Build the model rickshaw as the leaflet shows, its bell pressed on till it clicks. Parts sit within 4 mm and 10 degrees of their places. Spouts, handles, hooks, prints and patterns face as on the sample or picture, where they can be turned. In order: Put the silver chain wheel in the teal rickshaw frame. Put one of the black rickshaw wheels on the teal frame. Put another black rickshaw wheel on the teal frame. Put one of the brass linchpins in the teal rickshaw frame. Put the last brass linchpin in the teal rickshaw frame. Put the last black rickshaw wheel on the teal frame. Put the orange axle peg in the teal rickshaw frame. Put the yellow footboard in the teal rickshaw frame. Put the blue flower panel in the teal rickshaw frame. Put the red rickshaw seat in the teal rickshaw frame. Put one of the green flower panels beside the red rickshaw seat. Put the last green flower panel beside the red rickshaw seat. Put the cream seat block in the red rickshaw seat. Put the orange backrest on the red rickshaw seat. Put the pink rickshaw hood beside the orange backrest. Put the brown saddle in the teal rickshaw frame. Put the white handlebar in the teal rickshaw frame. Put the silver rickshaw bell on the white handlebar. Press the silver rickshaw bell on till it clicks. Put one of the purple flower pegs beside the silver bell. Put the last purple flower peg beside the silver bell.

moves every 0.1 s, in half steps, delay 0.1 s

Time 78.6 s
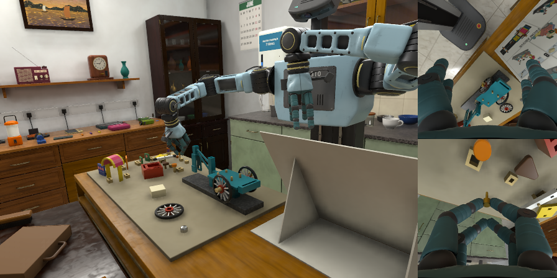C513 R466574532516593533410500543006t518488631i519510631m481506630r481494630e500509575 L567532441507600499480500402111t519566631i519434631m481434631r481566631e610491383

R491446371498516500500
R499450370498516500500
R511462367500516500500e468492390
R522472365500516500500e476484391
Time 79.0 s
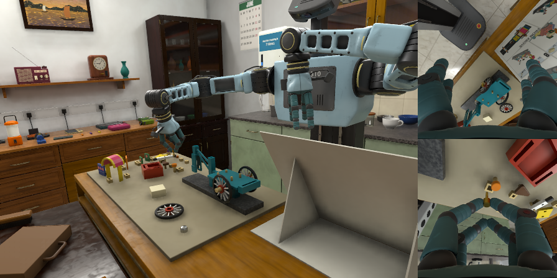C513 R463565511519593531414500551006t518488631i519510631m481506630r481494630e493509559 L567532441507600499480500402111t519566631i519434631m481434631r481566631e610491383

R534484365500516500500e482484387
R543490367500516500500e491484392
R547494368500516500500e496482389
R549496368498516500500
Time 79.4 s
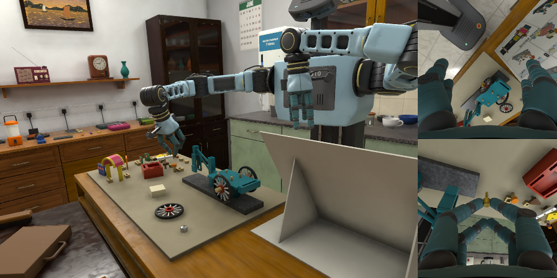C513 R468562489523593530419501559006t518488631i519510631m481506630r481494630e489507541 L567532441507600499480500402111t519566631i519434631m481434631r481566631e609491383

R552498370498518500500
R554498369498518500500
R561500374500518500500
R570500378500516500500
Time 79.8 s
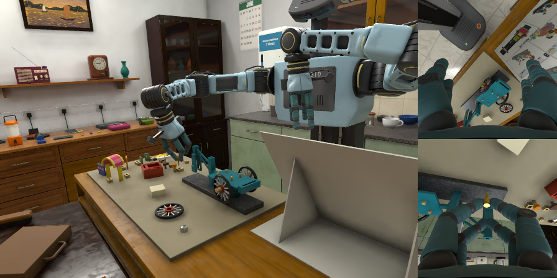C513 R475561468525593528425501566006t518488631i519510631m481506630r481494630e491506523 L567532441507600499480500402111t519566631i519434631m481434631r481566631e609491383

R584500390500516500500
R594500400498516500500
R603500414500516498500
R604502428500514498500
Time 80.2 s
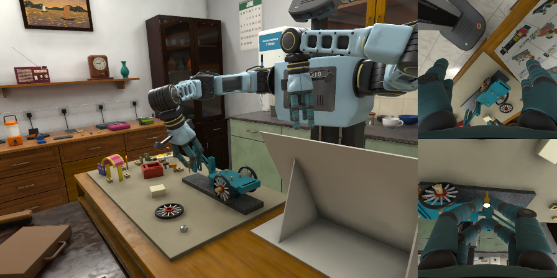C513 R487561449528592526431500573006t518488631i519510631m481506630r481494630e496507508 L567532441507600499480500402111t519566631i519434631m481434631r481566631e609491383

R596506440500514498500
R584510451500512498500
R561520468
R539530480500506500500
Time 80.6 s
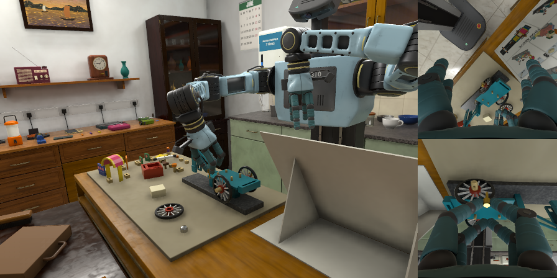C513 R503562438531592524437501578006t518488631i519510631m481506630r481494630e501508500 L567532441507600499480500402111t519566631i519434631m481434631r481566631e609491383

R519526492
hold
hold
hold
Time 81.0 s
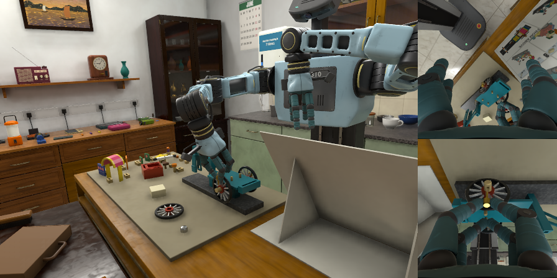C513 R508566435531592524439500579006t518488631i519510631m481506630r481494630e502510498 L567532441507600499480500402111t519566631i519434631m481434631r481566631e610491383

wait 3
R501500504
R501500506
hold
hold
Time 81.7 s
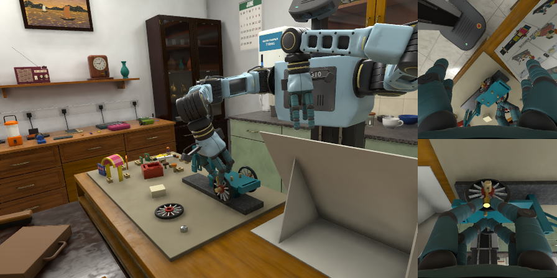C513 R508567435531592523439500580006t518488631i519510631m481506630r481494630e502511498 L567532441507600499480500402111t519566631i519434631m481434631r481566631e610491383

Ri500483491
hold
hold
R500500502
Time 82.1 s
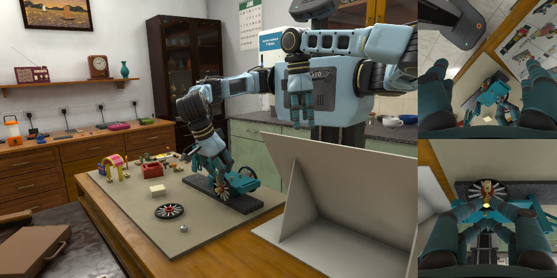C513 R508567435531592523439500580006t518488631i519510631m481506630r481494630e502511498 L567532441507600499480500402111t519566631i519434631m481434631r481566631e610491383

R498504500498500500500
R496508501
R498510502
R498512502
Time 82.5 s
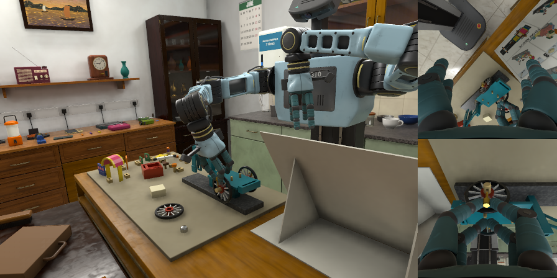C513 R507568435531592523439501579006t518488631i519510631m481506630r481494630e502511498 L567532441507600499480500402111t519566631i519434631m481434631r481566631e610491383

R500512502
R500512502
R502512502
R502510502
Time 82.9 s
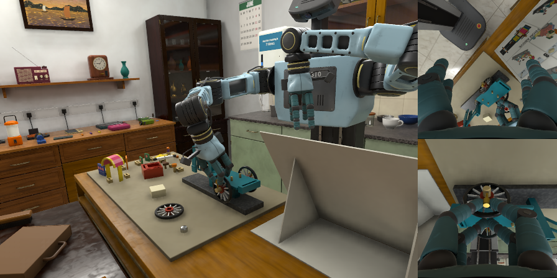C513 R507570435531592523439501580006t518488631i519510631m481506630r481494630e502512498 L567532441507600499480500402111t519566631i519434631m481434631r481566631e610491383

R502510502
R500510502
R501512504
R501510504
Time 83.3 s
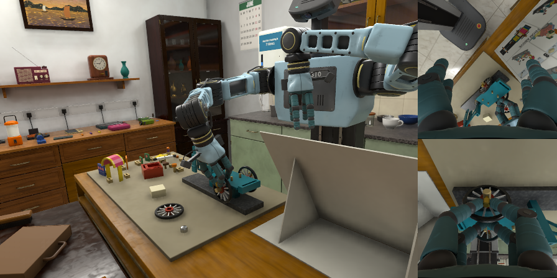C513 R507572435531592523439501580006t518488631i519510631m481506630r481494630e502513498 L567532441507600499480500402111t519566631i519434631m481434631r481566631e610491383

hold
R502502502
hold
hold
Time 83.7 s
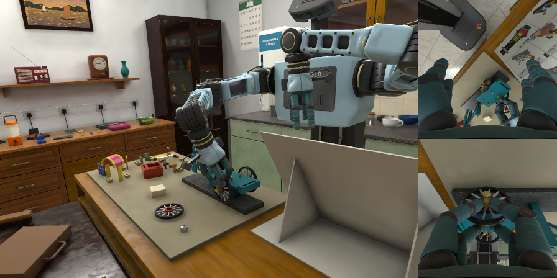C513 R507573435531592523439501580006t518488631i519510631m481506630r481494630e503513498 L567532441507600499480500402111t519566631i519434631m481434631r481566631e610491383

hold
hold
hold
hold
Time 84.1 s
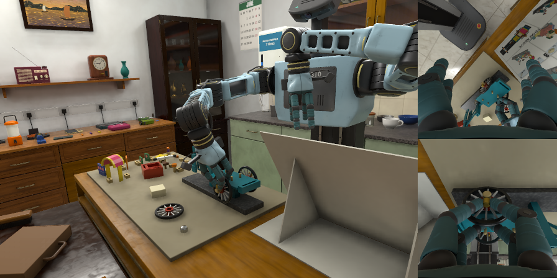C513 R507573435531592523439501580006t518488631i519510631m481506630r481494630e503513498 L567532441507600499480500402111t519566631i519434631m481434631r481566631e610491383

hold
hold
hold
hold
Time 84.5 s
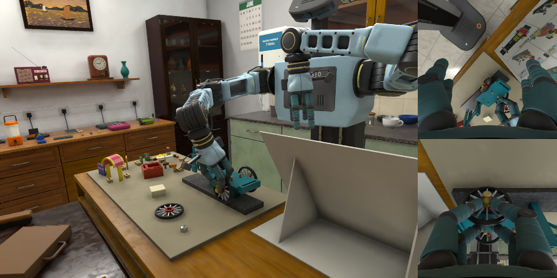C513 R507573435531592523439501580006t518488631i519510631m481506630r481494630e503513498 L567532441507600499480500402111t519566631i519434631m481434631r481566631e610491383

Rt500510496i500485493
Rt500505498i500492497m500494497r500506497
Rt500499500i500501500m500501500r500499500
Rt500497500i500502500m500502500r500498500
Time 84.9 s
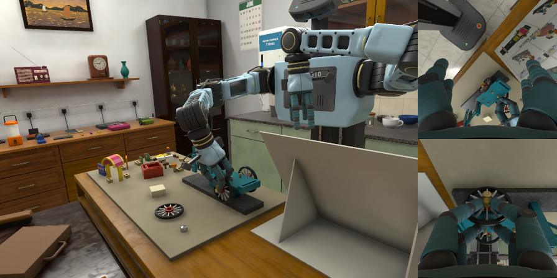C513 R507573435531592523439501580007t518488631i519511631m481506630r481494630e503513498 L567532441507600499480500402111t519566631i519434631m481434631r481566631e610491383

Rt500496500i500504500m500504500r500496500
Rt500495500i500505500m500508500r500492500
Rm500508501r500492501
Rt500499500m500507501r500493501
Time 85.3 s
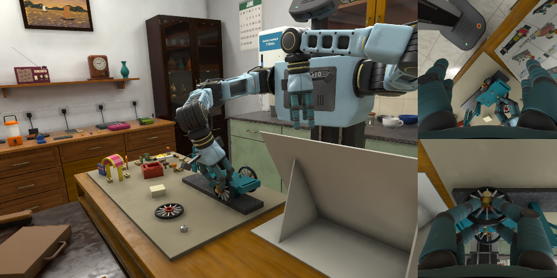C513 R507573435531592523439501580016t518483631i519515631m481511630r481488630e503513498 L567532441507600499480500402111t519566631i519434631m481434631r481566631e610491383

hold
hold
R498478500 L486486493498494502500t500494500i500505500m500505500r500495500
R494460501500502500500m500501500 L469474480497490505500e503474505
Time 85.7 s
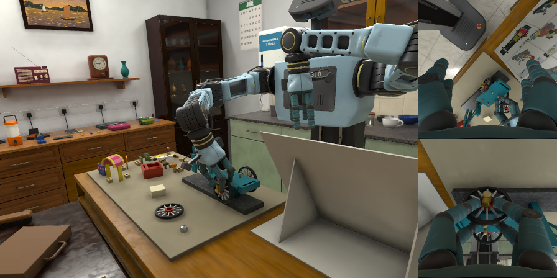C513 R507573435531592523439501580019t518482631i519517631m481516631r481483631e503513498 L567532441507600499480500402111t519566631i519434631m481434631r481566631e610491383

R494444511501514506500 L450456465493484507500t500495500i500505500m500505500r500495500e504458509
R495438527504528511500 L434446454492480510500t500496500i500505500m500505500r500496500e500460510
R497438547505542517500 L417440443492476512500t500498501i500502501m500502501r500498501e495452517
R498438562508554519500 L403440433491472514500t500494501i500508502m500508502r500492502e492452520
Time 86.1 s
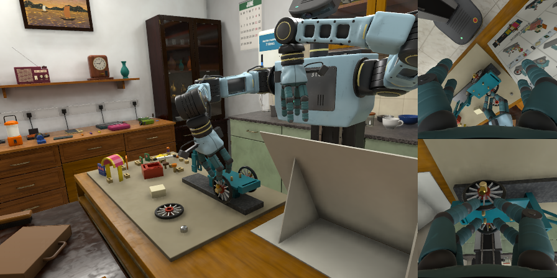C513 R506564437529593521447498585018t518482631i519517631m481517631r481483631e501510500 L559525435503600497488497401101t519558631i519441631m481440631r481560631e610486384

R499438576506566521500 L393450423491472516500t500498501i500503501m500503501r500498501e484462522
R499436586507574523500 L388462418489470518500t500494500i500509501m500509501r500491501
R499434596507582523500 L385478415491470518500t500491501i500514502m500514502r500486502
R500432602507586523500e475458619 L383490413492470520500t500490501i500516502m500516502r500485502
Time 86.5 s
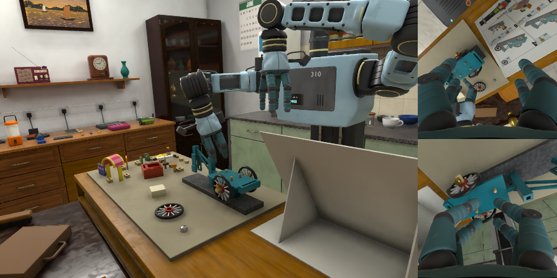C513 R505555448524596514481491598019t518482631i519517631m481517631r481483631e493504515 L541518423496600492505493400090t519553632i519447633m481447633r481554633e607480387

R501430606506590521500e484460624 L383500413492470520500t500506499i500493498m500493498r500506498
R503430607504590520500e494460624 L385510415492470520500
R503430607502590518500 L390532418492470520500
R502430606501590516500 L397558424492470520500
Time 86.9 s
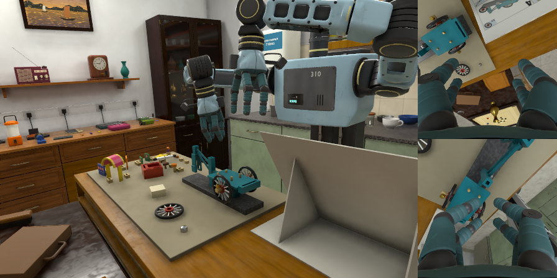C513 R505543465516599505530490595019t518482631i519517631m481517631r481483631e490498535 L522518409489599488522491403093t519556632i519446632m481446632r481554632e600480391

R502434602498588513500 L414588435494472522500
R501436596498584511500 L430610446494472522500
R501442587496578509500 L444626454494472524500
R503448577497570507500 L451634461496472523500
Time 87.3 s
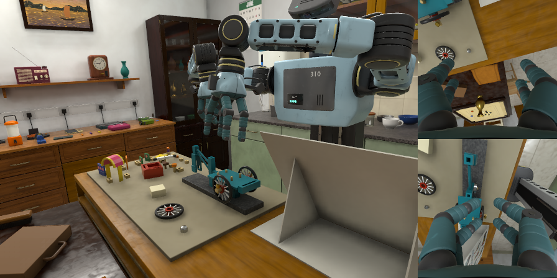C513 R504533480509600497572495570019t518482631i519517631m481517631r481483631e492494554 L508531398481597483538491408098t519557631i519443631m481443631r481557631e593486393

R503456565497558505500 L454634464496472523500
R502464553496546503500 L459630467498474521500
R503476534498530502500 L462618471500476518500
L469604476499480516500
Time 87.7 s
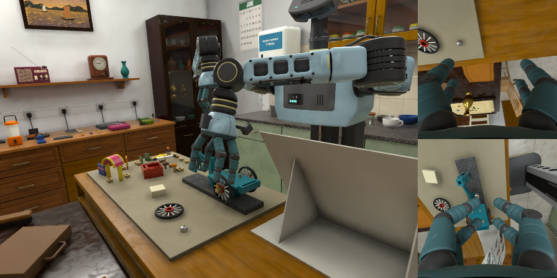C513 R504526491504600492590500544019t518482631i519517631m481517631r481483631e497494567 L500552392474594478553495415098t519557631i519443631m481443631r481557631e590496393

L474586481499484515500
L483568485500488512500
L490544490500492508500
hold
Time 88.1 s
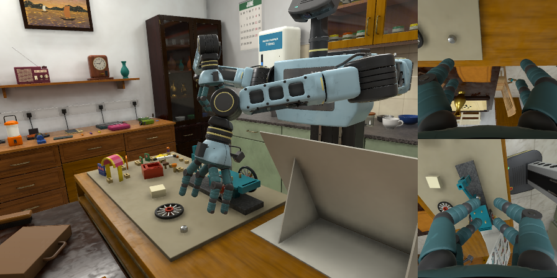C513 R504525492504600492592500540019t518482631i519517631m481517631r481483631e498494569 L495565389469592475560499420098t519557631i519443631m481443631r481557631e588503394

hold
hold
hold
hold
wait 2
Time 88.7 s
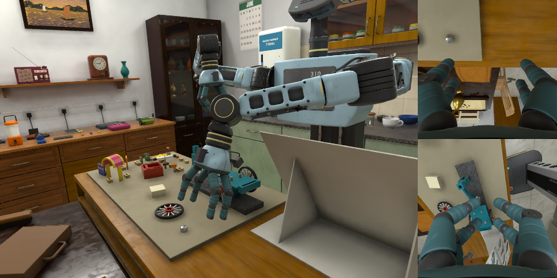C513 R504525492504600492592500540019t518482631i519517631m481517631r481483631e498494569 L494567388468591475561499421098t519557631i519443631m481443631r481557631e587505394

R504498497
hold
hold
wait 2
B500497500
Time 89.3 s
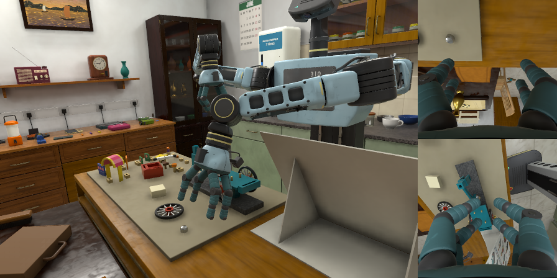C513 R504525492504600492592500540019t518482631i519517631m481517631r481483631e497494568 L494567388468591475561499421098t519557631i519443631m481443631r481557631e587505394

B499488500
B499476500
B498463500
B498454500
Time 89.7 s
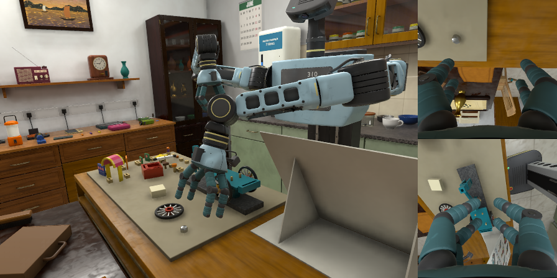C513 R501525496503600493592500540019t518482631i519517631m481517631r481483631e495494572 L491567393468591475561500421098t519557631i519443631m481443631r481557631e585505398

B497447500
B497444500
B497443500
B498447500
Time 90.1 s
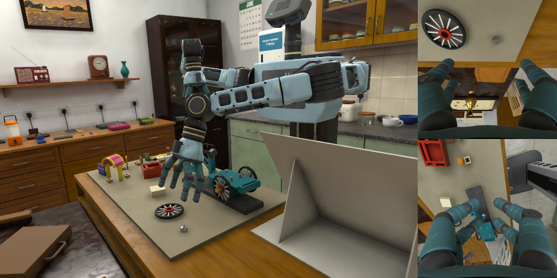C513 R487525516504600492592500540019t518482631i519517631m481517631r481483631e482494590 L477567413468591475561499421098t519557631i519443631m481443631r481557631e572505416

B498453500
B498461500
B499472500
B499485500
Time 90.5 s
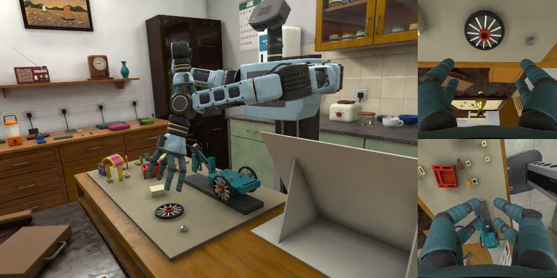C513 R475525532504600492592499540019t518482631i519517631m481517631r481483631e469494606 L465567428469591475561499421098t519557631i519443631m481443631r481557631e559505432

hold
hold
hold
R501500504
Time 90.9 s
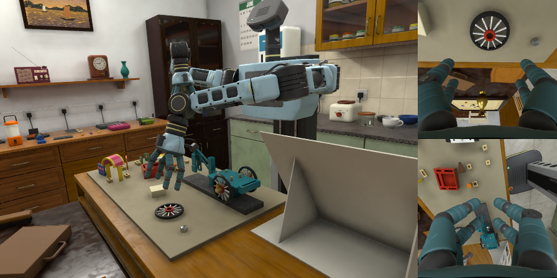C513 R475525532504600493592500540019t518482631i519517631m481517631r481483631e467494609 L465567429468591475561500421098t519557631i519443631m481443631r481557631e558505435

hold
hold
hold
hold
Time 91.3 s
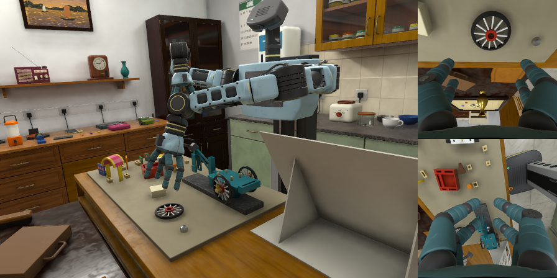C513 R474525533504600492592500540019t518482631i519517631m481517631r481483631e467494610 L464567430468591475561499421098t519557631i519443631m481443631r481557631e557505435

R500498492495516497500t500499500i500502500m500502500r500498500 L506506499502514498500
R493498485488534492500 L504512501501528496500
R486498480483552487500r500498500 L504518501503540495500
R483498475480562483500 L504520501503546495500
